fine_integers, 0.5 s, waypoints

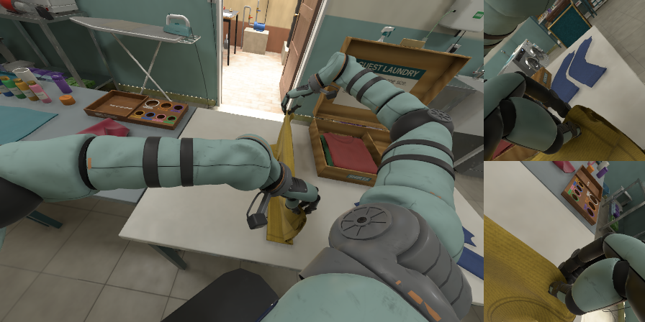R 500 -550 979, 0 0 -100, 77 64 0, 0, tips 15 39 101, 18 51 105, 6 49 104. L 195 -277 976, -17 -19 -97, 47 85 -25, 0, tips 15 -37 102, 18 -50 106, 1 -45 104. Base. Head -34 40. Camera 158 -52 1313, 50 -43 -75, -56 -83 10
50026,-55031,97878,-13316,-28436,-52,0,1545,3892,10132,1788,5103,10521,625,4937,10450,19470,-27668,97640,-7553,-29064,3417,0,1459,-3674,10245,1780,-4975,10588,74,-4522,10389,0,0,0,-6007,6999

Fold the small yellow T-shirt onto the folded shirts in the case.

49254,-55839,98523,-13293,-28401,-6,0,1883,6862,8095,1601,2468,9070,410,3653,9756,18701,-28508,98352,-7524,-28927,3763,0,1930,-7017,7934,1589,-2039,8956,374,-3322,9789,1,1,-1,-6000,7002
